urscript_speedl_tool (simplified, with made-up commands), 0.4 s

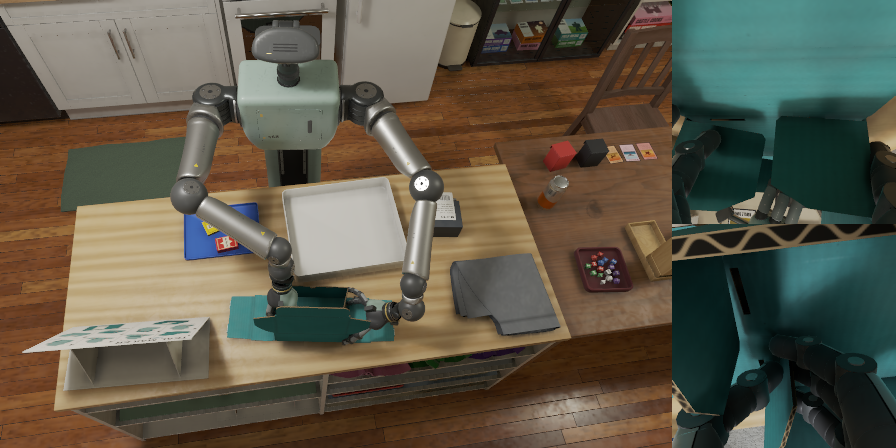R -99 1552 529, 0 93 -37, 100 -1 -3, 1, tips 0 -9 144, 23 -1 143, 0 10 147, -23 2 145. L 110 1552 534, -73 68 7, -13 -3 -99, 112, tips 0 72 146, 23 -82 143, 0 -57 150, -23 -94 134. Base. Camera 1584, 4 87 49, 100 -4 0

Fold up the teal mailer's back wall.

right: speedl(in_tool([0.000, 0.000, 0.000, 0.00, 0.00, 0.00]), a=5)
right: rq_move(235)
right: set_thumb([0.000, -0.016, 0.001])
right: set_index([0.000, 0.019, 0.002])
right: set_middle([0.000, 0.015, -0.002])
right: set_ring([0.000, 0.016, 0.000])
left: speedl(in_tool([0.000, 0.000, 0.000, 0.00, 0.00, 0.00]), a=5)
left: rq_move(59)
left: set_thumb([0.000, 0.000, 0.000])
left: set_index([0.000, 0.003, 0.000])
left: set_middle([0.000, 0.000, 0.000])
left: set_ring([0.000, 0.000, 0.000])
set_base([0.000, 0.000, 0.000])
